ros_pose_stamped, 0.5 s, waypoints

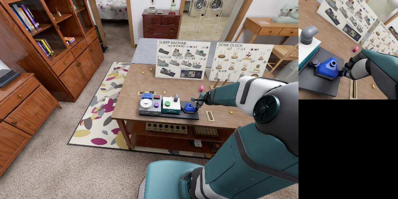R 488 -79 77, -2 2 -100, 97 -24 -2, 0, tips 15 41 124, 23 53 125, 7 53 125. Base. Head 7 50. Camera 17 182 653, 64 8 -76, 12 -99 0
pose: {position: {x: 0.4875, y: -0.0791, z: 0.0771}, orientation: {x: -0.788, y: -0.616, z: 0.001, w: 0.015}}
gripper: {position: 0.0000}
thumb: {thumb_x: 0.0151, thumb_y: 0.0411, thumb_z: 0.1244}
index: {index_x: 0.0234, index_y: 0.0526, index_z: 0.1254}
middle: {middle_x: 0.0067, middle_y: 0.0530, middle_z: 0.1249}
base: {forward: 0.0000, left: 0.0000, turn_left: 0.000}
head: {pan: 0.118, tilt: 0.865}

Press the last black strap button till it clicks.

pose: {position: {x: 0.4888, y: -0.0788, z: 0.0704}, orientation: {x: -0.780, y: -0.624, z: -0.023, w: -0.026}}
thumb: {thumb_x: 0.0170, thumb_y: 0.0544, thumb_z: 0.1195}
index: {index_x: 0.0223, index_y: 0.0451, index_z: 0.1230}
middle: {middle_x: 0.0055, middle_y: 0.0464, middle_z: 0.1224}
base: {forward: 0.0001, left: 0.0000, turn_left: 0.001}
head: {pan: 0.120, tilt: 0.865}
